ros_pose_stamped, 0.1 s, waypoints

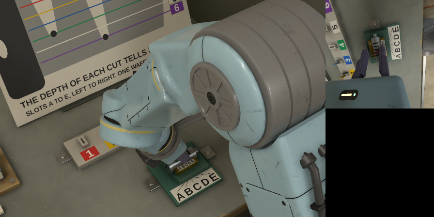R 503 -86 57, 1 -50 -87, -100 0 -1, 26. Camera 118 228 770, 52 -37 -77, -55 -83 3
pose: {position: {x: 0.5028, y: -0.0859, z: 0.0574}, orientation: {x: 0.683, y: -0.684, z: 0.184, w: 0.179}}
gripper: {position: 0.0259}

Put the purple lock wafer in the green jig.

pose: {position: {x: 0.5027, y: -0.0859, z: 0.0644}, orientation: {x: 0.684, y: -0.682, z: 0.185, w: 0.181}}
